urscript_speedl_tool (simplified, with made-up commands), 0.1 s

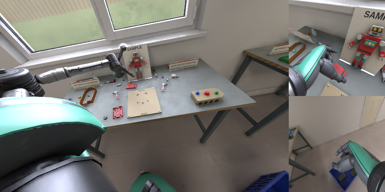R 636 269 -54, 41 72 56, 81 0 -59, 16, tips 15 25 124, 15 69 126, 7 43 74, -10 40 66, -21 39 60. L -177 353 607, 40 84 37, 77 -9 -63, 72, tips 15 12 123, 15 -106 124, 6 -44 74, -10 -40 66, -22 -39 60. Base. Head 40 34. Camera 462, -10 69 71, 99 14 0

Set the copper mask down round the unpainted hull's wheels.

right: speedl(in_tool([0.000, 0.000, 0.000, 0.00, 0.00, 0.00]), a=5)
right: rq_move(214)
right: set_thumb([0.000, 0.000, 0.000])
right: set_index([0.000, 0.000, 0.000])
right: set_middle([0.000, 0.000, 0.000])
right: set_ring([0.000, 0.000, 0.000])
right: set_little([0.000, 0.000, 0.000])
left: speedl(in_tool([-0.138, -0.163, -0.103, 0.41, -0.04, -0.57]), a=5)
left: rq_move(65)
left: set_thumb([0.000, 0.000, 0.000])
left: set_index([0.000, 0.000, 0.000])
left: set_middle([0.000, 0.000, 0.000])
left: set_ring([0.000, 0.000, 0.000])
left: set_little([0.000, 0.000, 0.000])
set_base([0.000, 0.000, 0.00])
set_head([0.00, 0.00])
